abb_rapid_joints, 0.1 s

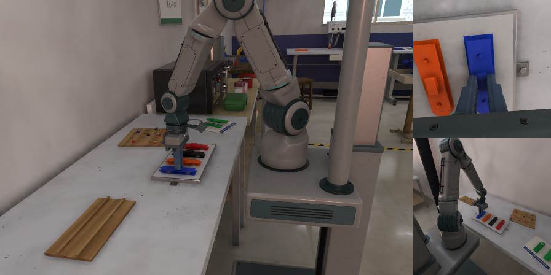R joints -40 24 -38 135 32 28 -22, 406 38 40, 2 0 -100, 3 100 0, 13. Torso joints 487. Base. Camera 127 945 499, 18 -92 -36, -98 -18 -3
MoveAbsJ [-40.0,23.5,-38.2,135.5,31.5,28.4,-22.2], vmax, fine, tool0;
g_MoveTo 12.6;
Set_torso [486.6];
Set_base [0.0,0.0,0.0];

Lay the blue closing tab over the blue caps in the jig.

g_MoveTo 25.6;
